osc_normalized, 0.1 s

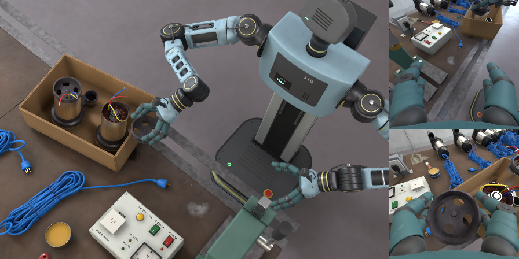R 566 -293 247, 76 -35 -55, -43 -90 -2, 75, tips 18 -46 131, 19 46 131, -19 53 130, -19 -53 130. L 450 160 261, 44 -70 -56, -85 -53 0, 112, tips 18 66 131, 19 -67 131, -19 -66 131, -19 66 131. Camera 1054 205 1506, -41 -25 -87, -63 77 7

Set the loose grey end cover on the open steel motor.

[-0.006, -0.042, 0.000, -0.005, -0.016, -0.048, -0.35, 0.000, 0.000, 0.000, 0.000, 0.000, 0.000, 0.000, 0.000, 0.000, 0.000, 0.000, 0.000, 0.000, 0.000, 0.000, 0.000, 0.000, 0.000, -1.00, 0.000, 0.000, 0.000, 0.000, 0.000, 0.000, 0.000, 0.000, 0.000, 0.000, 0.000, 0.000]
